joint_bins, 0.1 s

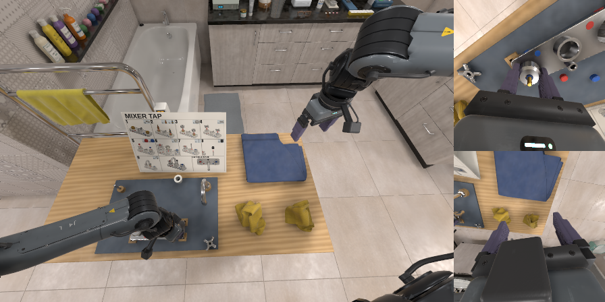R joints -24 131 25 116 -67 30 140, 421 -372 1204, 0 0 -100, 0 -100 0, 94. L joints 82 33 -115 116 -66 -18 112, 347 145 904, 0 0 -100, 86 52 0, 40. Torso joints 760. Base. Camera 221 -23 1635, 45 -17 -87, -35 -94 0

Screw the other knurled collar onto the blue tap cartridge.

128 128 128 128 128 128 128 255 129 128 128 129 127 128 129 2 128 128 128 128
